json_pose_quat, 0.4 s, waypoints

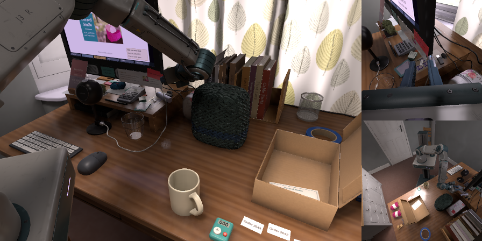R 479 528 218, -28 85 -45, 95 32 2, 22. Camera 308 -265 524, 22 83 -52, 96 -29 -4
{"arm": {"position": [0.479, 0.528, 0.218], "rotation": [0.423, -0.494, -0.692, -0.313], "gripper": 0.022}}

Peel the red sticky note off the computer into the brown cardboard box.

{"arm": {"position": [0.501, 0.547, 0.201], "rotation": [0.444, -0.356, -0.798, -0.197], "gripper": 0.019}}
